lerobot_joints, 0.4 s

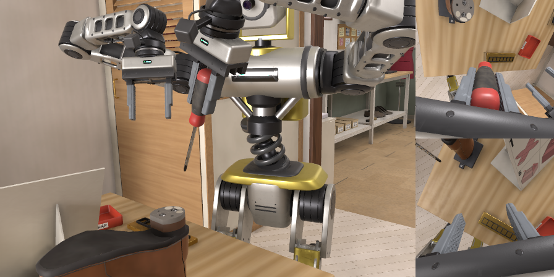R joints 127 58 -96 136 -75 82 -124, 334 -159 339, 32 14 -94, 38 -93 -1, 66. L joints 111 22 -90 75 -52 90 -145, 452 22 384, -18 -37 -91, -34 -85 41, 29. Torso joints 430. Base. Camera 1068 325 470, -88 -42 -21, -42 91 -4
{"right_j1.pos": 126.7, "right_j2.pos": 58.4, "right_j3.pos": -96.1, "right_j4.pos": 136.2, "right_j5.pos": -75.1, "right_j6.pos": 81.9, "right_j7.pos": -123.6, "right_grip.pos": 60, "left_j1.pos": 111.3, "left_j2.pos": 22.3, "left_j3.pos": -90.1, "left_j4.pos": 75.5, "left_j5.pos": -51.7, "left_j6.pos": 90.2, "left_j7.pos": -145.0, "left_grip.pos": 26, "t1.pos": 430.3, "forward.pos": 0.0, "left.pos": 0.0, "turn_left.pos": 0.0}

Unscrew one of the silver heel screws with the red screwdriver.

{"right_j1.pos": 128.0, "right_j2.pos": 62.1, "right_j3.pos": -102.4, "right_j4.pos": 125.6, "right_j5.pos": -66.0, "right_j6.pos": 96.1, "right_j7.pos": -104.0, "right_grip.pos": 60, "left_j1.pos": 116.1, "left_j2.pos": 4.2, "left_j3.pos": -96.4, "left_j4.pos": 52.4, "left_j5.pos": -60.2, "left_j6.pos": 99.6, "left_j7.pos": -149.5, "left_grip.pos": 0, "t1.pos": 430.1, "forward.pos": -0.1, "left.pos": 0.0, "turn_left.pos": 0.0}
